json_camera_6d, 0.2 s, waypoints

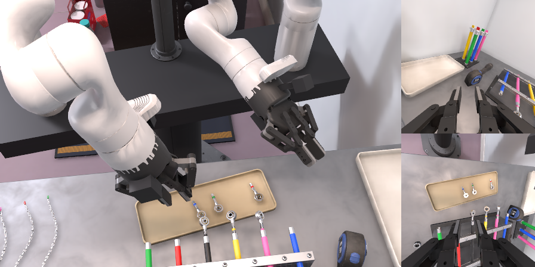R -44 95 692, 35 53 77, 93 -28 -23, 27. L 199 30 787, 58 80 -17, -70 37 -61, 25. Camera 1609, -1 -57 -82
{"right": {"position": [-0.044, 0.095, 0.692], "rotation": [-0.093, -0.802, 0.590, 0.933, -0.276, -0.228], "gripper": 0.027}, "left": {"position": [0.199, 0.030, 0.787], "rotation": [0.426, -0.474, -0.770, -0.697, 0.371, -0.614], "gripper": 0.025}}

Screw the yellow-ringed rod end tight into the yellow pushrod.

{"right": {"position": [-0.088, 0.094, 0.680], "rotation": [-0.104, -0.808, 0.579, 0.970, -0.212, -0.121], "gripper": 0.027}, "left": {"position": [0.166, 0.041, 0.783], "rotation": [0.523, -0.471, -0.711, -0.705, 0.229, -0.671], "gripper": 0.025}}
